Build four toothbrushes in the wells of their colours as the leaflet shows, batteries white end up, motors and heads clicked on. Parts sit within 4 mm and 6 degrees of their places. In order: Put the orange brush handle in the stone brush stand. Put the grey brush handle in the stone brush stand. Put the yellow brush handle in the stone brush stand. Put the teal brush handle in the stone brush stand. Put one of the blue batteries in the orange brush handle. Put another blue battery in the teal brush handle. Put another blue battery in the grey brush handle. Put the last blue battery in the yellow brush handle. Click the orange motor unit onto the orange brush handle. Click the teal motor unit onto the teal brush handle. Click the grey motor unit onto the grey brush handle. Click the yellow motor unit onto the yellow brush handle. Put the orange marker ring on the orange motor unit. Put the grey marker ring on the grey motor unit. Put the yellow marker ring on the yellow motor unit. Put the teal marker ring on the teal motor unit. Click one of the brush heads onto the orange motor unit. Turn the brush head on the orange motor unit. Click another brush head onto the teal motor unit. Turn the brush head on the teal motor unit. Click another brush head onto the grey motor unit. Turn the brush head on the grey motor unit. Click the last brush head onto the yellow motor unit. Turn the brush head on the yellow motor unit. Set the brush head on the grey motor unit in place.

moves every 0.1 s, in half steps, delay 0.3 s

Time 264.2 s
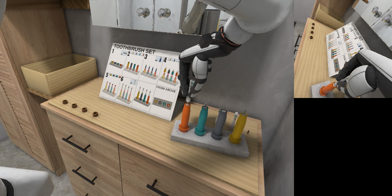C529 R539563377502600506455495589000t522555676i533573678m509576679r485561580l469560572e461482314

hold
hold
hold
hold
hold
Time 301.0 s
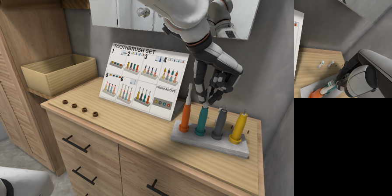C529 R552566373500600500594500534001t522555677i533575677m509579678r485561579l469559572e436469311

Rt500499500i500501500m500501500l500500501
Rt500499500i500502500m500502500l500499500
Rt500498500i500503500m500503500l501499500
Rt500497500i500503500m500503500
Rt500495500i500507500m500505500r500499502l501500502
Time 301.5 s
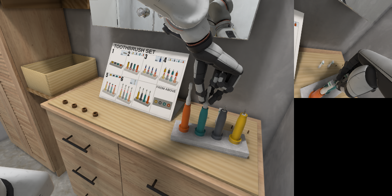C529 R552566373500600500594500534003t522553677i533576677m509580678r485561579l468559573e436469311

Rt500490500i500512501m500509500l502497504
Rt500486500i500516501m500514500r501497508l501498507
Rt499486500i500515501m500514500r500498506l501499504
Ri500510500m500509500r500499504l501500503
Rr500500503l501500502
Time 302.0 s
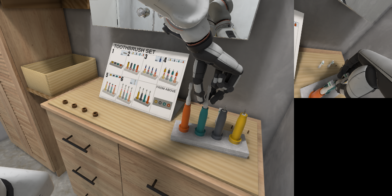C529 R552566373500600500594500534020t522546677i533586678m509588678r485560582l469557575e436469311

Rr500500503l500500502
Rr500500503l500500502
R498496500r500500503l500500502
R498486500r500500503l501500502
R498472499r500500503l501500502
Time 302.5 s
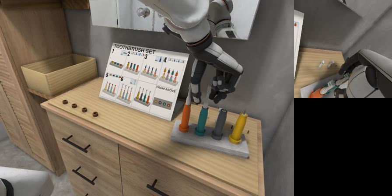C529 R552566373500600500594500534044t521534677i533599678m509599678r486558590l469556581e436469311

R498456499r500499502l501500502
R498446499
R498436500l500499501
R500432500
R514426499500490500500
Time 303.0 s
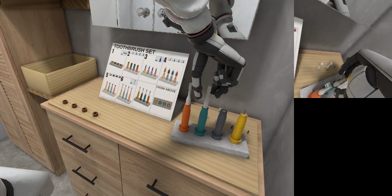C529 R552557373500600500594500534044t521534677i533599678m509599678r486557593l470556584e434468310

R534434496499478502500
R560468491499470502500
R574510490499468504500
R560552491499468504500
R533576498499470502500
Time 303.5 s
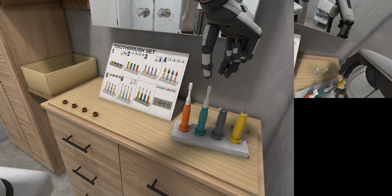C529 R557541373500600499590501544044t521534677i533599678m509599678r486557593l469555584e436468310

R511586520498474500500
R505582544498474500500
R513572561499472502500
R524562564500470502500
R527556559500468502500
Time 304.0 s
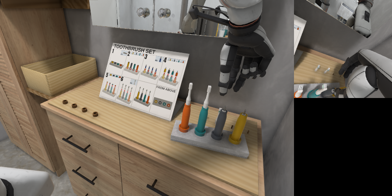C529 R568558374497600496574505567044t521534677i533599678m509599678r486557593l469555584e453477313

R526552553500468502500
R522550548500470502500
R521552542500474500500
R514544530502482500500
R506530515502490500500
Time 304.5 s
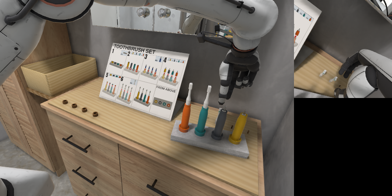C529 R575574390496600493551509586044t521534677i533599678m509599678r486557593l469555584e469493323

R500512502502496500500
hold
hold
R500498498
hold
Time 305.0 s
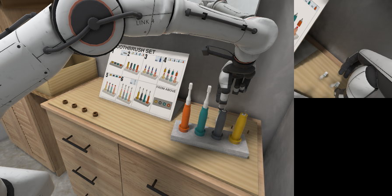C529 R578583396496600492539509591044t521534677i533599678m509599678r486557593l469555584e478505327

Rt500504500i500497500m500497500
R498506499t500506500i500495500m500494500
R500518498500500498500i500495500
R500532500t500505500i500495500m500494500
R498540500t500505500i500495500m500494500
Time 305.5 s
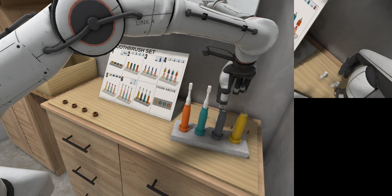C529 R578583396496600492540509591041t521536677i533597678m509598678r486557593l469555584e478505327

R496546499t500505500i500495500m500494500
R498546499t500505500i500495500m500494500
R498544499t500505500i500495500m500494500
R498542499t500505500i500495500m500494500
R498524499t500505500i500494500m500494500
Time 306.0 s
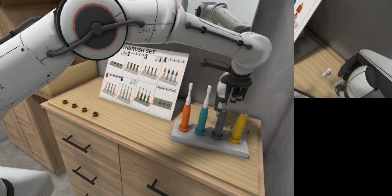C529 R578593396497600492540509591023t521544677i533589678m509588678r486557593l469555584e479507328

Rt500505500i500494500m500494500
R500496498t500505500i500494500m500494500
Rt500505500i500494500m500494500
Rt500505500i500494500m500498500
Rt500502499i500499499m500498498
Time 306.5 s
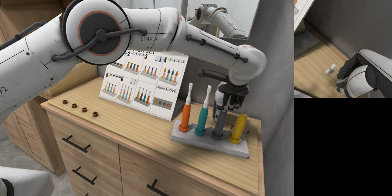C529 R578601396497600492540509591007t522551677i533581678m509579679r486557593l469555584e480509328

Rt500506498i499498499m500496497r500501498l501501498
Rt500505498r500500496l501501496
Rr500500496
Rr500500496l501501496
Rr500500496l501501497
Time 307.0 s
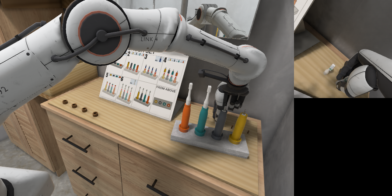C529 R579601396497600492540509591001t522554677i533577678m509578678r486557592l470556583e480510328

Rr500501496l500501497
hold
Rr500501497l500501498
hold
R496490499i500499499r499502498
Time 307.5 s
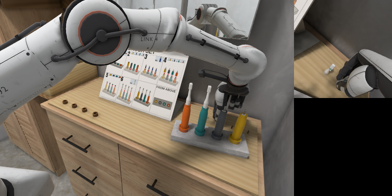C529 R579601396497600492540508591001t522555677i533577678m509578679r486557586l470557577e480509328

R496478499
R498464499
R497452497500502500500t499505498i500498499r500501499l500500499
R497440497502512500500t499504499m499495498r500501498
R497432495501522498500r500501499
R494432491501530498500l501500500
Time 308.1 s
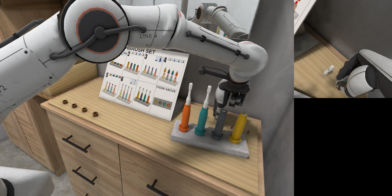C529 R579597396497600492540508591001t522555677i534577678m509578679r486559583l469558576e479508328

R495438487501532496500t500505498l501500500
R493446481501532496500t500506498r500500499l501500499
R490450476501534496500i499498499r500501498l500501498
R486460468499534496500t500506498i499497499m500496498
R484466463499534496500r499501498
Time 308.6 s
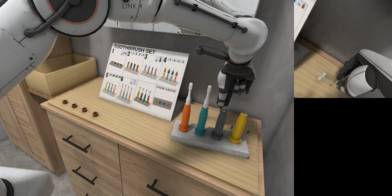C529 R578581394498600494558506581000t522555676i534577677m508576678r486560582l469558575e472497326

R484474459501532496500
R485478456501532496500
R485478456500534498500
R484474459500534498500
R483466463499532496500
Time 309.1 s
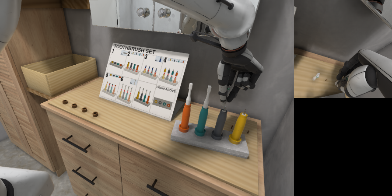C529 R575571386500600497581502559000t522556676i534576677m508576678r485561580l469559573e460484321

R480460468497532497500
R477458465497534497500
R475464459500532498500
R479482464500524498500
R485500475498514499500
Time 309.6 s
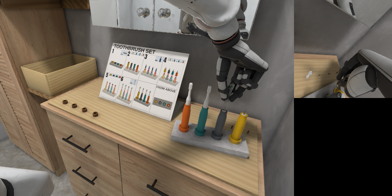C529 R571563376501600498595499530000t522556676i534576677m508576678r485561580l469559573e450476317

R491506488496506501500
Rt500504499i499498500m500497499
Rt500503499r500500501
Rl501499501
Rr500499502l501499502
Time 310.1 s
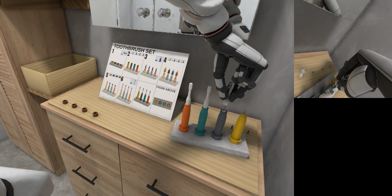C529 R566560368503600498599497512000t522556676i534576677m508576678r485561580l469559573e443472314

R498498499498500492500i500498499
R496500499497500486500
R494502500497500488500
R496508501
R498510500
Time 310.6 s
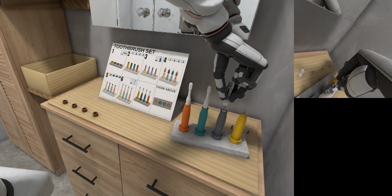C529 R567560368505600497599496512000t522555676i533576678m508575678r485560582l469558575e442472314

R498510500
R498508499
R498510499
R498510499
R498514499t500505499
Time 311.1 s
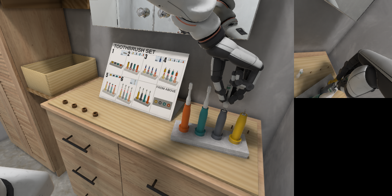C529 R566562368509599496599491512000t522555676i534576678m508575678r485560582l469558575e441471315

R498516499t500506498m500497498
R498496499t500507498i499498499m500496498r500501498l501500499
Rl500501498
Rr500501498
Rr500501498
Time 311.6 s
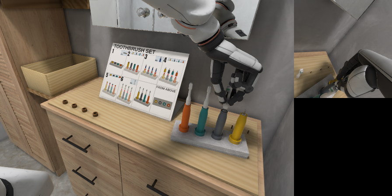C529 R567563368510599496599491512000t522556676i534576678m508575678r485560582l469558575e441471315

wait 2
R498502499t500508498i499496499
R498506499m500495498
R498512499
R498516499
R498518499t500508497
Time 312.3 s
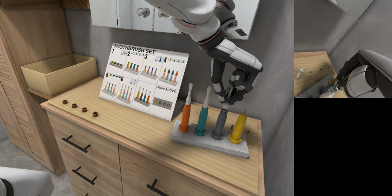C529 R567563368510599496599491512000t522556676i533577678m509575678r486561580l468559573e442471315

R498522499
R498518500
R496520499
R496524499
R498528499
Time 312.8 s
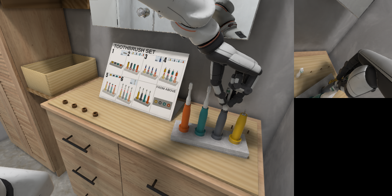C529 R567565368510599496599490512000t522556676i533576678m509575678r486561580l468559573e442472315

R498532499
R497536497
R495538497
R498538499
R495538497
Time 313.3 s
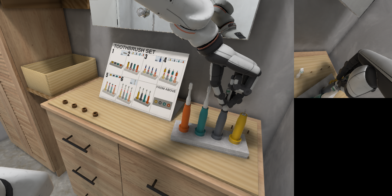C529 R567566368511599496599490512000t522557676i533576678m509574677r486561580l468559573e442472315

R495544497
R502500501500500500500
hold
hold
R498504499
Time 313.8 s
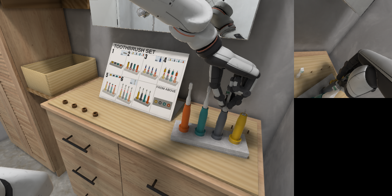C529 R567567368512599496599489512000t522557675i534577678m509574677r486561580l468559573e443472315

hold
hold
R498498500
hold
hold
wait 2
